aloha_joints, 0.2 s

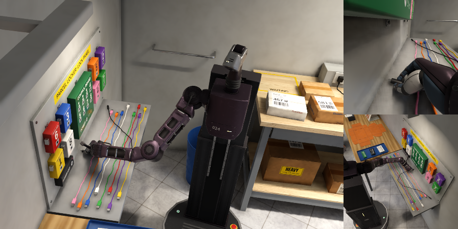R joints 47 18 98 67 -99 -49 121, 203 -668 865, 2 -63 -77, -100 -7 2, 2, tips 13 29 104, 13 50 105, 6 37 56, -9 35 49, -18 34 45. Torso joints 742. Base. Camera 1429 54 2152, -79 -18 -59, -28 96 8
[0.824, 0.312, 1.717, 1.161, -1.724, -0.863, 2.111, 0.03, 0.013, 0.029, 0.104, 0.013, 0.050, 0.105, 0.006, 0.037, 0.056, -0.009, 0.035, 0.049, -0.018, 0.034, 0.045, 0.742, 0.000, 0.000, 0.000]

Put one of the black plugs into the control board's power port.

[0.864, 0.260, 1.719, 1.289, -1.697, -0.851, 2.019, 0.00, 0.013, 0.033, 0.103, 0.013, 0.045, 0.104, 0.006, 0.037, 0.056, -0.009, 0.035, 0.049, -0.018, 0.034, 0.045, 0.742, 0.000, 0.000, 0.000]
